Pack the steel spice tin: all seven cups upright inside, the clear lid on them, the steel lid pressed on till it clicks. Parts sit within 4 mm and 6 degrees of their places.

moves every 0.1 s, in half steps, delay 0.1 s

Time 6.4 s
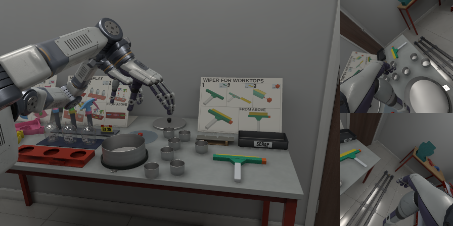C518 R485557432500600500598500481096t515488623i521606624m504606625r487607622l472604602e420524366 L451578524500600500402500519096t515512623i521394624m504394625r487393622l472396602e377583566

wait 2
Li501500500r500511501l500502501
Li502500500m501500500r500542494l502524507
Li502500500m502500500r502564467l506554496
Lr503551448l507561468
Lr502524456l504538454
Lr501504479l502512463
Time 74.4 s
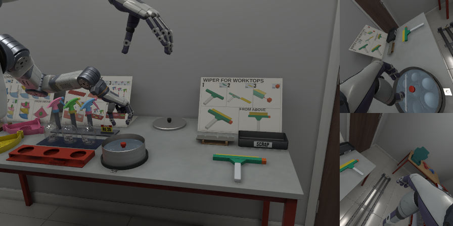C518 R485517432500600500598500481096t515488623i521606624m504606625r487607622l472604602e420484366 L445601523500600503403501475040t515481625i524426625m507426626r490460566l478461560e349565555

B531499528
B545498541
B555496550
B559494553
B557492552
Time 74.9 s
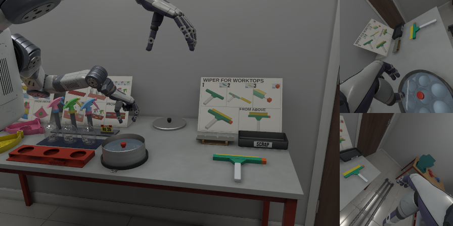C518 R504517446500600500600500494096t515488623i521606624m504606625r487607622l472604602e442484371 L452601531499600503407501463040t515481625i524426625m507426626r490460566l478461560e352566552

B549491545
B536492534
B520495519
hold
hold
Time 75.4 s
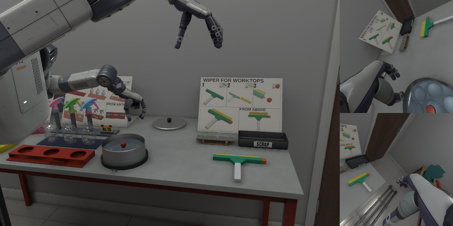C518 R521518460499600500600501506096t515488623i521606624m504606625r487607622l472604602e472484379 L459601538499600503412500452040t515481625i524426625m507426626r490460566l478461560e357565546

hold
hold
hold
hold
hold
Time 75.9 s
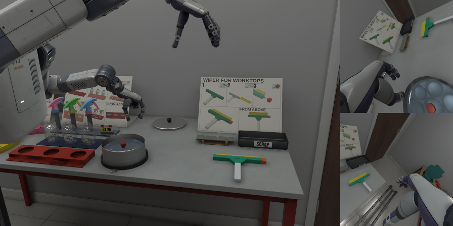C518 R519517460500600500600500506096t515488623i521606624m504606625r487607622l472604602e471484379 L457601538499600503412501452040t515481625i524426625m507426626r490460566l478461560e356565546

hold
hold
hold
hold
L511500522500498500500
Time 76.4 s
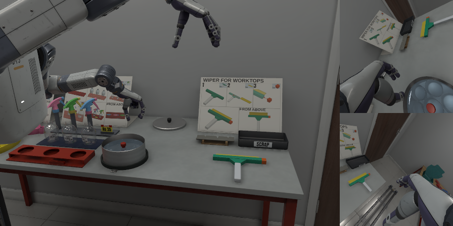C518 R519517460500600500600500506096t515488623i521606624m504606625r487607622l472604602e472484379 L457601538499600503412501452040t515481625i524426625m507426626r490460566l478461560e356565546

L521500548500496500500
L534500582500492500500
L543500601500490500500
L549500611499488498500e541482528
L550500613499486498500e545478530
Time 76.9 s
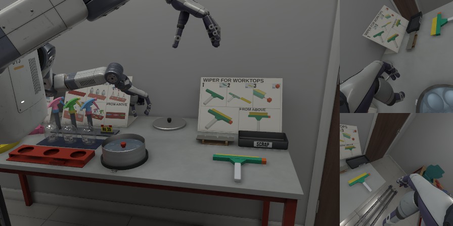C518 R519517460500600500600500506096t515488623i521606624m504606625r487607622l472604602e472484379 L464601553499600503415500448040t515481625i524426625m507426626r490460566l478461560e361564549

L549500611499484498500e549476529
L547500612502482499500e553476528
L547502612502482499500e556472528
L549508611500482500500
L549514611499482498500
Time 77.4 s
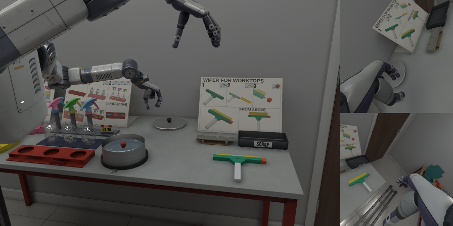C518 R519517460500600500600500506096t515488623i521606624m504606625r487607622l472604602e472484379 L476601580499600501423500437040t515481625i524426625m507426626r490460566l478461560e373558556

L546518611500482497500
L545528609502482499500
L545538607502482499500
L543554598500484500500
L539570588499486498500
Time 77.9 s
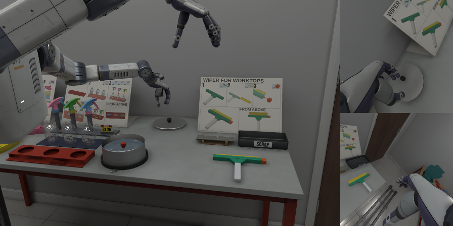C518 R519517460500600500600500506096t515488623i521606624m504606625r487607622l472604602e472484379 L487607606499600500433500426040t515481625i524426625m507426626r490460566l478461560e391555559

L533586569502488499500
L526594549502490499500
L517586525503492500500
L509568511
L504540502
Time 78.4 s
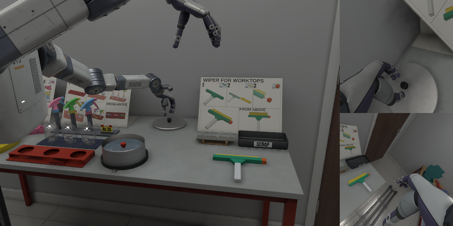C518 R519517460500600500600500506096t515488623i521606624m504606625r487607622l472604602e472484379 L493628620500600500440500420040t515481625i524426625m507426626r490460566l478461560e415564550

L502518499
hold
hold
hold
L503518503t500494500i500504501m500506500
L502532506i500504501
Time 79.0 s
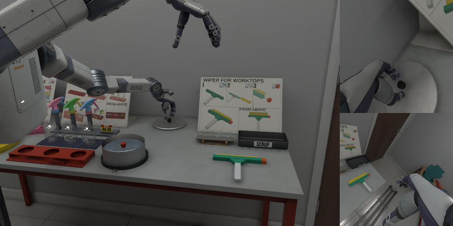C518 R519517460500600500600500506096t515488623i521606624m504606625r487607622l472604602e472484379 L493630620500600500440500420040t515481625i524426625m507426626r490460566l478461560e416564549

L501536504t500494500i500505500m500506500
L501526502t500494500i500507500m500506500
L500514500500500500500t500495500i500507500m500506500
Lt500495500i500507500m500506500
Lt500495500i500507500m500506500
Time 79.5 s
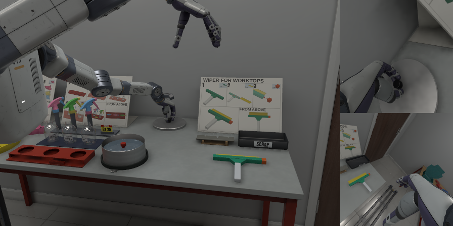C518 R519517460500600500600500506096t515488623i521606624m504606625r487607622l472604602e472484379 L494636621500600500440500420021t515471625i524436626m506436626r490460566l478461560e421565547

Lt500500499i500508499m500501499
Lt500492498i499505498m500504498r500500499l501500499
Lt501483495i498506497m499507497r500500497l501500497
hold
Lt502484495r500500497l501500497
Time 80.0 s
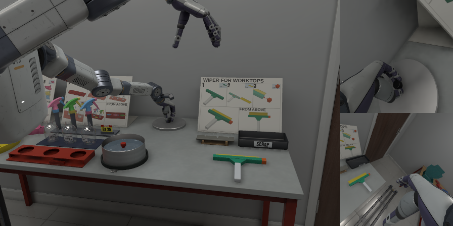C518 R519517460500600500600500506096t515488623i521606624m504606625r487607622l472604602e472484379 L494636620500600500440500420017t515471625i524439626m506438625r490460565l479461559e421565547

Li499507498r500500497l501499497
L501496502
L500476500m500507497r500500497l500500498
L499452498500502500500r500499497l500500498
L491428484500506500500
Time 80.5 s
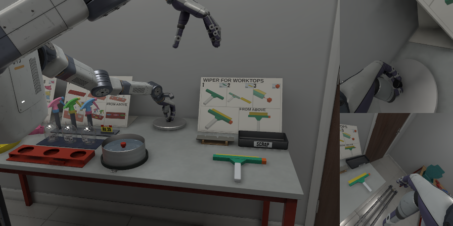C518 R519517460500600500600500506096t515488623i521606624m504606625r487607622l472604602e472484379 L494633620500600500440500420016t515469624i524438626m506438626r490460559l479461554e418564548

L481416466499508498500i498508498r500499498l500499498
L470422441500512500500t501483495i498509497m500508497r500499498
L463434424500514500500t501481494i498511496m500509496
L457454410498518501500r499499499l500499499
L456466406497518500500t502480493r499499499
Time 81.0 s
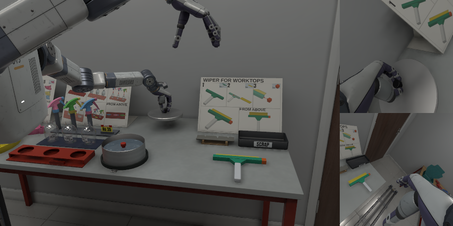C518 R519517460500600500600500506096t515488623i521606624m504606625r487607622l472604602e472484379 L488617609500600501433501426016t515469624i524439626m506438625r490459557l479460552e399562555

L454476405497520500500l500499499
L454480402497520500500
L453486403498520501500
L453490403498520501500
L451494404500522500500
